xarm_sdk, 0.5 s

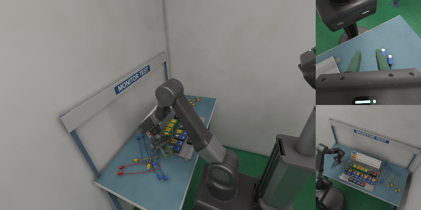R 382 -48 145, -59 34 -73, 44 90 6, 35. Base. Camera 67 501 920, 44 -73 -52, -89 -45 -13
arm.set_servo_cartesian([382.5, -47.7, 144.8, 175.5, -42.9, 157.0])
arm.set_gripper_position(269)
base.move(0.0, 0.0, 0.0)

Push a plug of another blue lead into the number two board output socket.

arm.set_servo_cartesian([402.6, 15.3, 61.0, 179.6, -60.0, 148.8])
base.move(0.1, -0.1, 0.0)
